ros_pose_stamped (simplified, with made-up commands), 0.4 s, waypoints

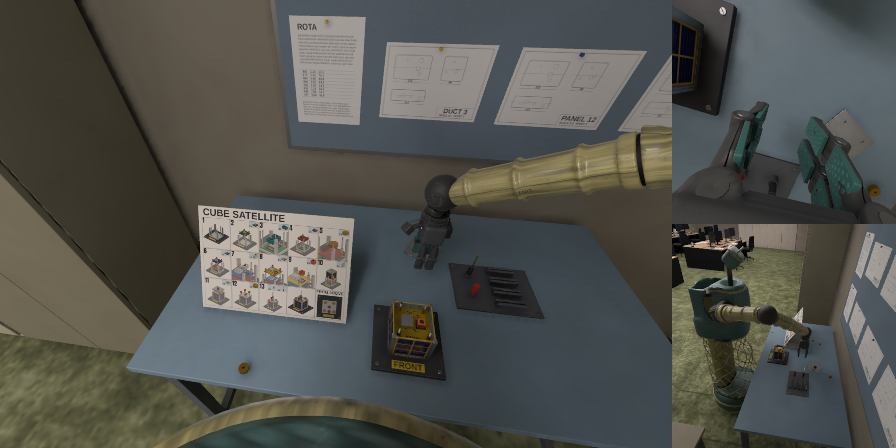R 723 -58 110, -1 0 -100, 98 19 -1, 48. Base. Camera 129 24 749, 70 22 -68, 30 -95 0
pose: {position: {x: 0.7235, y: -0.0576, z: 0.1101}, orientation: {x: -0.638, y: -0.770, z: 0.002, w: 0.004}}
gripper: {position: 0.0481}
base: {forward: 0.0000, left: 0.0000, turn_left: 0.000}

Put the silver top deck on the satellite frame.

pose: {position: {x: 0.8586, y: -0.0657, z: 0.0645}, orientation: {x: -0.632, y: -0.775, z: -0.001, w: 0.003}}
base: {forward: 0.0001, left: 0.0000, turn_left: 0.000}
